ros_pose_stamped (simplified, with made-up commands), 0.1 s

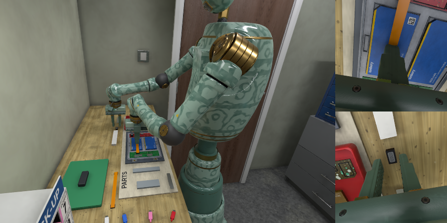R 524 -151 34, 0 0 -100, 97 23 0, 26. L 367 18 37, 0 0 -100, -97 -23 0, 0. Base. Camera 215 784 549, 1 -92 -40, -100 -3 6
right_pose: {position: {x: 0.5243, y: -0.1505, z: 0.0342}, orientation: {x: -0.619, y: -0.785, z: 0.000, w: 0.001}}
right_gripper: {position: 0.0257}
left_pose: {position: {x: 0.3671, y: 0.0179, z: 0.0365}, orientation: {x: 0.783, y: -0.622, z: 0.000, w: 0.000}}
left_gripper: {position: 0.0000}
base: {forward: 0.0000, left: 0.0000, turn_left: 0.000}

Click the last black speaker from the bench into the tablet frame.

right_pose: {position: {x: 0.5243, y: -0.1501, z: 0.0343}, orientation: {x: -0.620, y: -0.785, z: 0.001, w: 0.001}}
left_pose: {position: {x: 0.3674, y: 0.0180, z: 0.0302}, orientation: {x: 0.784, y: -0.621, z: 0.001, w: 0.001}}
base: {forward: 0.0001, left: 0.0000, turn_left: 0.000}
